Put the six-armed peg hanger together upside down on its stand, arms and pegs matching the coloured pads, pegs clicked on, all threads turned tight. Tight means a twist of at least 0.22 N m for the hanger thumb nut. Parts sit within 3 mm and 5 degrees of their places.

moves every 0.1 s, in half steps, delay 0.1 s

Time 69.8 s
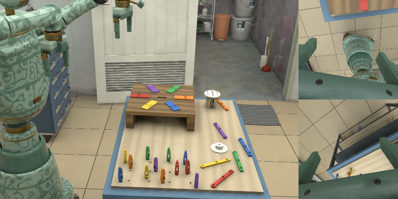C527 R410635582500600500540500592110e361584530 L471620659500600499460500408110e439586721

hold
B501499502
B503498508
R500500500 L500500500 B505495517
L500500500 B508493525
B511491533
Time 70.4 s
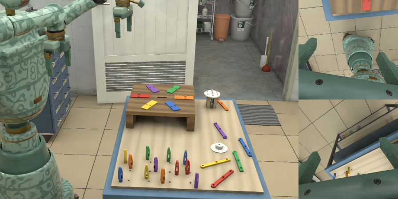C527 R414635583500600500536500593110e367584528 L472620663500600499464499407110e437586724

B514489541
B517486548
B519485554
B521483561
B523482566
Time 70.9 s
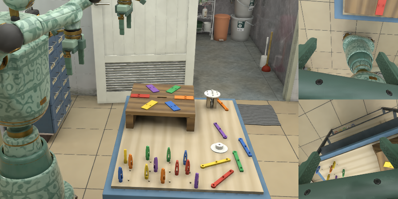C527 R432635589500600500517500598110e396584527 L473620679500600499482500402110e427586732

B524481570
B526480574
B527480577
B528479580
B528479580
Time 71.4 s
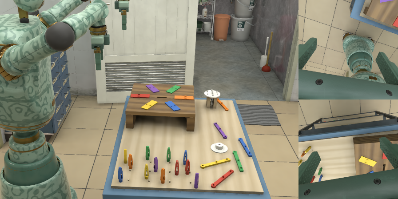C527 R454635604500600500489500599110e437584534 L469620702501600500510499401110e410586740

R498498500 B528478580
B528479579
B527479578
B526480576
B525481573
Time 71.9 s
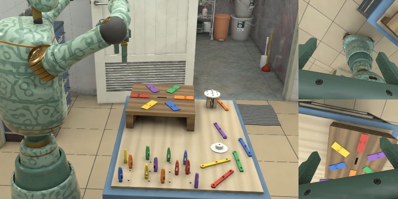C527 R473635626500600500460500592110e477584554 L458620724501600500539499408110e391586743

B524482568
B522483563
B520484557
B518486551
B515487545
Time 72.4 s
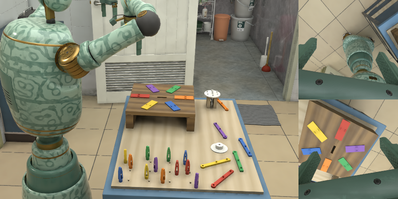C527 R483635647500600500441500580110e503584578 L446620738501600500559499419110e376586741

B513489538
B510492529
B507494521
B504496513
hold
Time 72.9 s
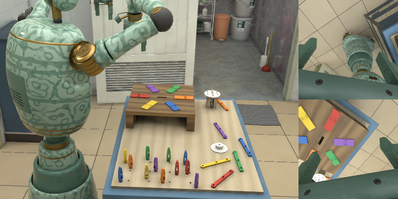C527 R485635656500600500433500574110e512584590 L439620744501600500567499426110e369586740

hold
hold
hold
hold
R500504500 L500504500
R500516500e505520503 L500516500e500506500
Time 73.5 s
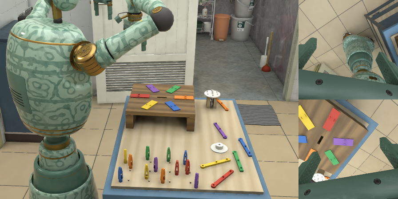C527 R485635656500600500433500574110e513584590 L439620744501600500567499426110e369586740

R500530500e511538506 L500530500e498516500
R502544500e515550507 L502544502e498526502
R502552500500500502500e516554510 L503554505e496524501
R500548500e514550509 L503552505498500502500e500524502
R498538500e512542509 L503546505e507530506
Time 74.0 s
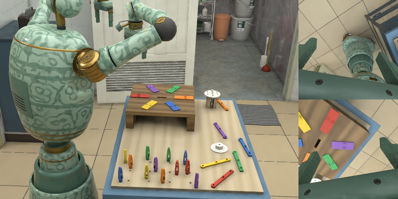C527 R486647657499600500433499574110e517597592 L440632745500600499567499426110e369592740

R498532500e510538508 L507544506498500502500e510536508
R500532500e510538508 L508546508497500503500e514540509
R500534500e510542508 L508552508497500503500e516546512
R500540498e514546509 L510560508497500503500e517552516
R498538498e512542509 L510556508497500503500e517548514
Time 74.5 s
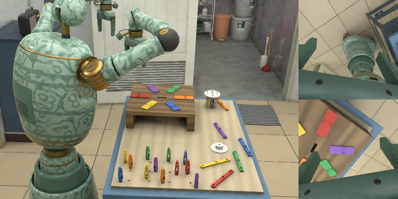C527 R486657657499600500433499574110e520608594 L443647747497600497567499426110e372604743

R498536498e512542509 L510554508497500503500e517546514
R498532498e512540509 L508552508497500503500e515546514
R498534500e512540511 L508554508497500503500e515546514
R498532500e512542511 L508552508495500503500e515546514
R498524498500500498500e512538511 L507540508497500503500e514542511
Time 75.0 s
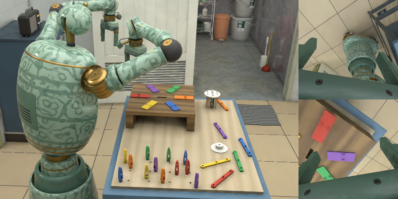C527 R485666657499600500433499574110e523619596 L445662750494600493567499426110e377616747

R497508495e507524508 L503518503
Re502506500
hold
hold
hold
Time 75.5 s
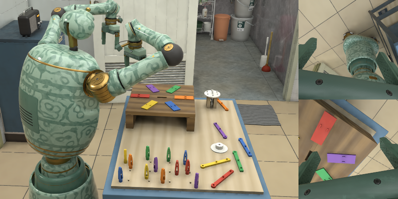C527 R485667656500600500433500574110e524622596 L446664750493600493567500426110e378619748

R520504500500524500460
R543506499500550500460 L498500500
R567508501500578500460
R584510502500598500460
R592510500500610500460
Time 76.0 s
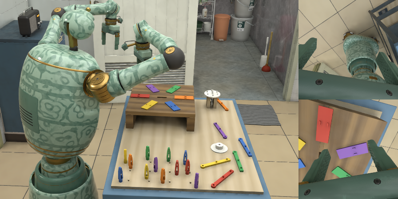C527 R498669656500600500480500598059e526625591 L446664750493600493567500426110e378619748

R592510500500612500465
R592510500500610498500
R594512500498610498500
R594512500500612498500
R594510502500612498500
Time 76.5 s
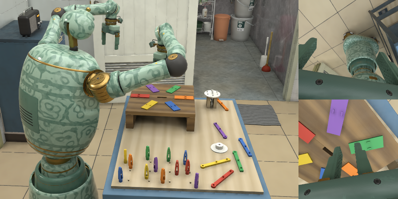C527 R524672657499600500575501566024e528631586 L446664750493600493567500426110e378619748

R594510502500610498500
R592510502500610498500
R594510500500612498500
R594510502500610498500
R594510502500610498500
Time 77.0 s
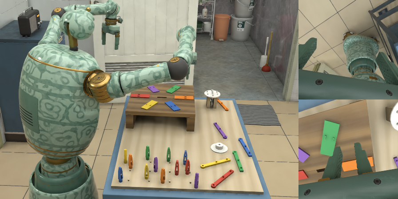C527 R549676657499600500595501469024e529635589 L446664750493600493567500426110e378619748

R594510502500612498500
R594510502500612498500
R592512502500610498500
R585522502500602498500
R575530502500588498500
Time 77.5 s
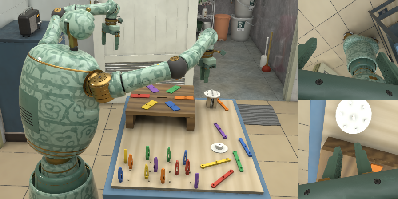C527 R574680657499600500524500403024e529638603 L446664750493600493567500426110e378619748

R549538503500558498500
R524538501500530498500
R508524502
R502508500500502498500
hold
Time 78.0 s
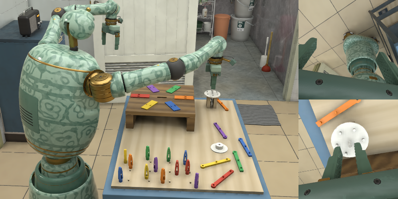C527 R581687657500600500495500400024e528643609 L446664750493600493567500426110e378619748

hold
hold
hold
R498496500
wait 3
R499520496
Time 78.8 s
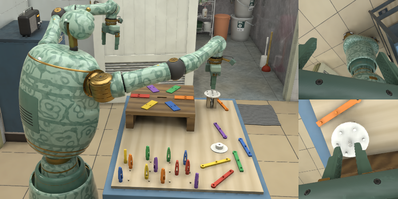C527 R581687657500600500495500400024e528642609 L446664750493600493567500426110e378619748

R499538494500502500500
R499538494
R499526496
R498510500
hold
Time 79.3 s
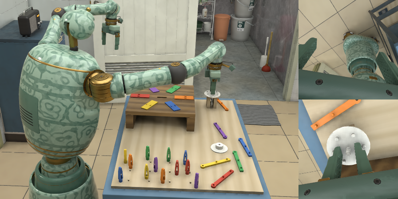C527 R581695656500600500494500400024e529647606 L446664750493600493567500426110e378619748

R500500500
R500500498500500500476
hold
hold
hold
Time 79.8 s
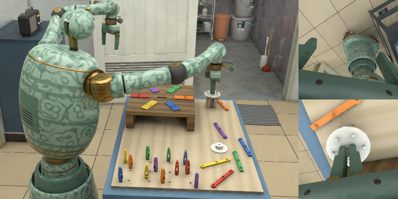C527 R581695656500600500494500400006e529647606 L446664750493600493567500426110e378619748

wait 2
R498474500
R498444500
R498416500
R494402499498498500500
R481416494498486500500
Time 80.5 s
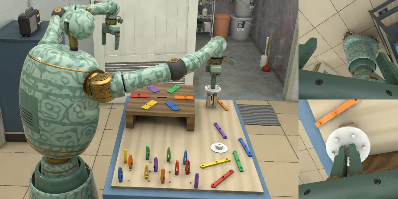C527 R581682656500600500494500400006e527638610 L446664750493600493567500426110e378619748

R462438487500474500500
R435462478500456500500
R410476472500440502500
R393484466500428502500e507502403
R385486464500422502500
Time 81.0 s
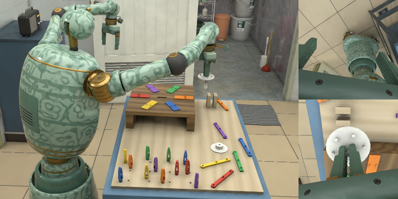C527 R565669652501600500532499405006e529633590 L446664750493600493567500426110e378619748

R380486461500418502500
R378486461499418504500
R379486463499418504500
R379486463500418502500
R393494466500428502500
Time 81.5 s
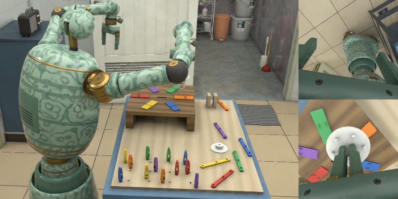C527 R534665642501600500588499453006e526632572 L446664750493600493567500426110e378619748

R412504472498440502500
R442518483497460503500
R469528491500480502500
R487526495502492502500
hold
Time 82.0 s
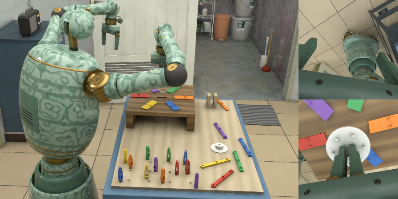C527 R517669637500600499600500490006e526634568 L446664750493600493567500426110e378619748

hold
hold
R500506502
R501516504
R501536504
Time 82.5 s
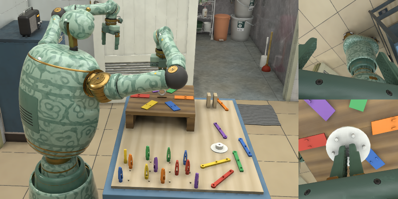C527 R517672637500600500600500491006e527636569 L446664750493600493567500426110e378619748

R500552500
R500552498502500498500
R500540500
R498526500
R498514500
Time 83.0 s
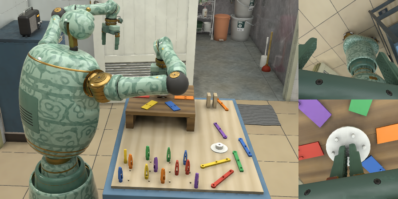C527 R517683638500600501600500491006e527641567 L446664750493600493567500426110e378619748

hold
hold
hold
R500502498
R500508498
R498508500
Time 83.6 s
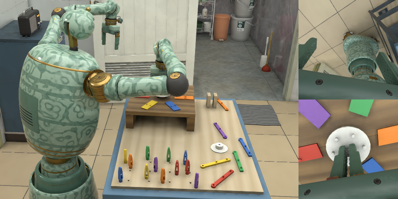C527 R517685637500600501600500491006e528642567 L446664750493600493567500426110e378619748

R498504498
hold
R498500498
R498500500
R498500502
R498500502
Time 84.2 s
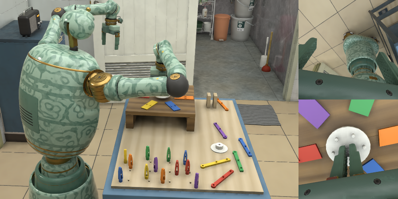C527 R517686637500600501600500491006e528643567 L446664750493600493567500426110e378619748

R500504500
R500508498
R500510498
R498510500
R498510500
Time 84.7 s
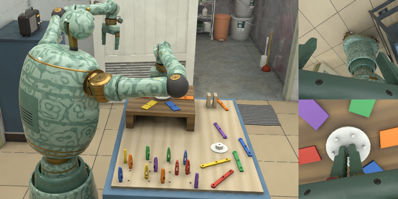C527 R517688637500600501600500491006e528644567 L446664750493600493567500426110e378619748

R498508500
R500504498
hold
hold
R500500500500500500520
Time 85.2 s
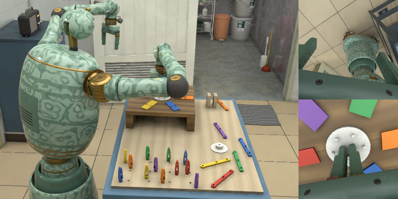C527 R517689637500600500600500491006e528644567 L446664750493600493567500426110e378619748

R500496500
R500476500
R503456497500498500500
R515452487500496500500
R536464477500494500500
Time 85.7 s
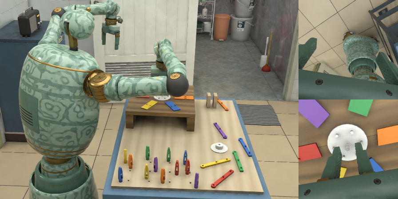C527 R519682636500600500600500492026e527641566 L446664750493600493567500426110e378619748

R564486461500492500500
R585504447500490500500
R597512440500488500500
R604514437500486498503
R606516435498486498500
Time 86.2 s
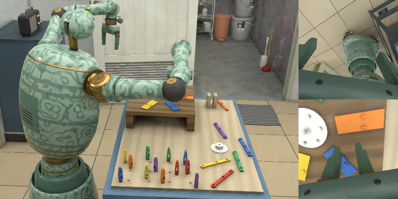C527 R541683623499600501600501502029e523644555 L446664750493600493567500426110e378619748

R604518435498486498500
R604520437498486498500
R604522437498486498500
R600534438500486498500
R593548443500488498500
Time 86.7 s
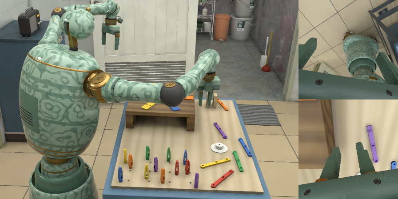C527 R569689606499600500599501515029e522646553 L446664750493600493567500426110e378619748

R575564455498490498500
R554574469
R531566482498496498500
R512548492
R502524498
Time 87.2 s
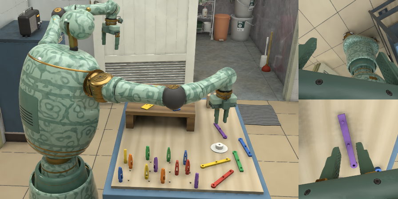C527 R581705598499600499598501521029e524650555 L446664750493600493567500426110e378619748

hold
R498500500
hold
R500502500
R498514498
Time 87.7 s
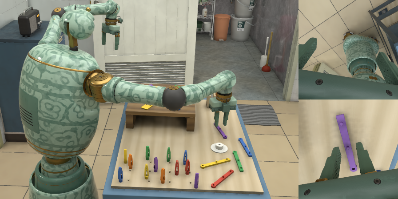C527 R581707598500600499598500521029e524651555 L446664750493600493567500426110e378619748

R497528497e497502495
R497528497
R498518500
R498508500
hold
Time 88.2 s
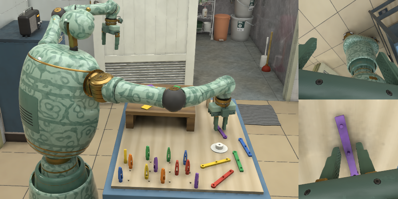C527 R581712598500600499598500521029e524652555 L446664750493600493567500426110e378619748

hold
R498500500500502500471
hold
R500498500
hold
hold
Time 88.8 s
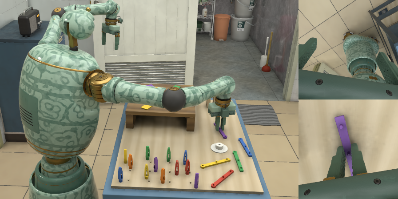C527 R581712598500600499598500520013e524652555 L446664750493600493567500426110e378619748

hold
R496472501
R490444506500498498500
R473418519
R456406533500496500500
R436412549500494502500
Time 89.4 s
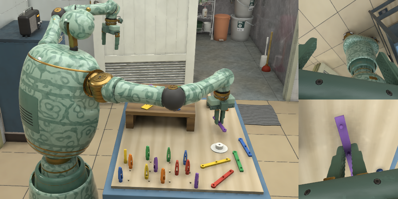C527 R577699601501600500598499521013e523648553 L446664750493600493567500426110e378619748

R421426562500492502500
R411444570500492502500
R406458575500492502500
R401470578500492502500
R398478580500490502500
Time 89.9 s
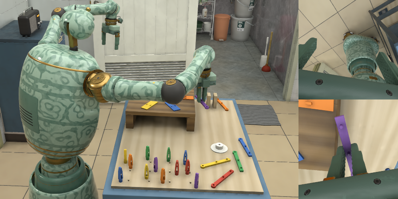C527 R556683619501600500596499528013e524643557 L446664750493600493567500426110e378619748

R398482582500490502500e517480545
R398482580502490502500e517478555
R398482580502490502500e517478563
R398484582502492502500e514478575
R398488580500492502500
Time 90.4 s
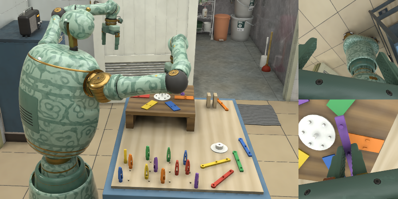C527 R529678640501600500593499536013e528637572 L446664750493600493567500426110e378619748

R403494577500490502500
R418512564502492502500
R438532548502494502500
R463542529
R483542513
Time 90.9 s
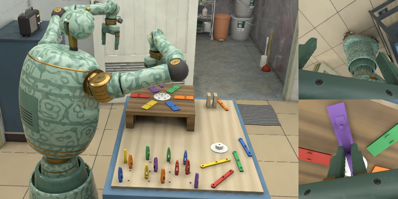C527 R509681657501600500591500542013e530637590 L446664750493600493567500426110e378619748

R493526503
R498508500
hold
hold
R500502500
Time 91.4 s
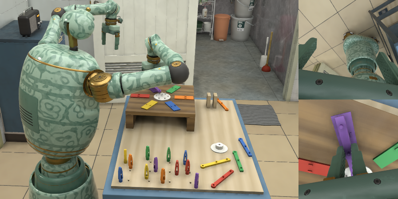C527 R507686658500600500591500542013e530639590 L446664750493600493567500426110e378619748

R500504500
R500506500
R498508500
R498510498500498500500
R498508498500500500500
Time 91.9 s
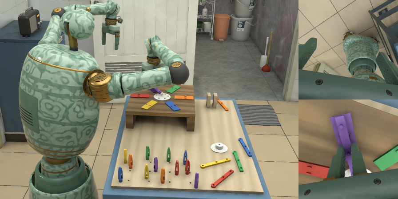C527 R507688658500600500590500543013e530640591 L446664750493600493567500426110e378619748

R500504500
R500502500
R500502500
R498502498
hold
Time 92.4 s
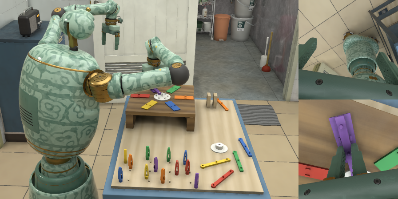C527 R508689658500600500591500542013e531641590 L446664750493600493567500426110e378619748

hold
R500500500500500500515
hold
hold
hold
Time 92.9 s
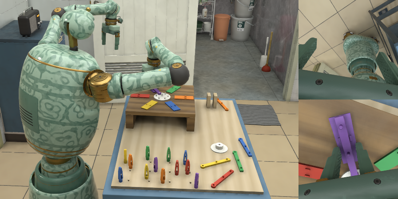C527 R508689658500600500591500542028e531641590 L446664750493600493567500426110e378619748

hold
R499482496
R501458494
R507446477500506500500
R519450453500512500500
R531468425500518500500
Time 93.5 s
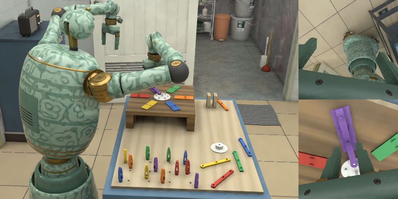C527 R510679653500600500592500538028e529636585 L446664750493600493567500426110e378619748

R542490401498524500500
R550506384498526500500
R551514380500528500500
R549518380500528500500
R549520382498528500500
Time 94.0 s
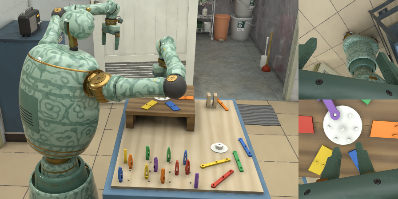C527 R523680624500600501599500515028e522643553 L446664750493600493567500426110e378619748

R551520382498528500500
R553518381498530500500
R551520380498530500500
R551520380498528500500
R551520382498528500500
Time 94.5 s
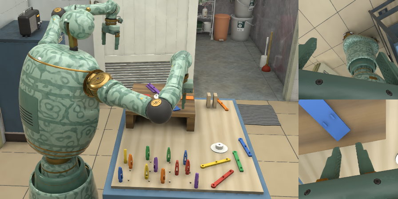C527 R536686592500600501599500488028e506656531 L446664750493600493567500426110e378619748

R551522382498528500500
R551520380498528500500e445502459 Le498500500
R551520380498528498500e448486466
R553520379498530498500
R553518379498530498500
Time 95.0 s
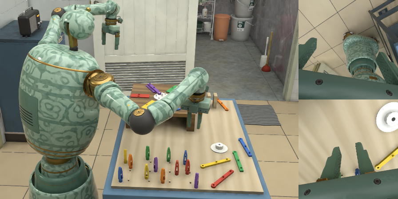C527 R550691560500600501593501462028e493657521 L446664750493600493567500426110e378619748

R553518381498528500500
R553520381496528499500
R553520379496528499500e511502506
R551520378498528498500
R547526389498526498500
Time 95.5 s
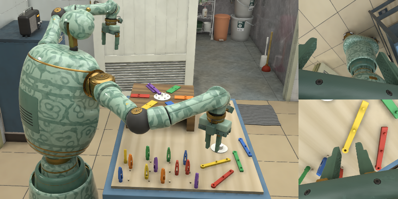C527 R563696528499600501580501440028e493656521 L446664750493600493567500426110e378619748

R541534405496524499500
R531540433496516499500
R516544463497508497500
R507532485498504498500
hold
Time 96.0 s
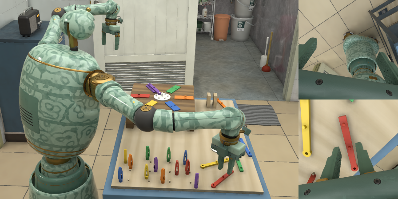C527 R570706513500600501571501430028e499656525 L446664750493600493567500426110e378619748

hold
hold
R498502498
R497514497
R496524499
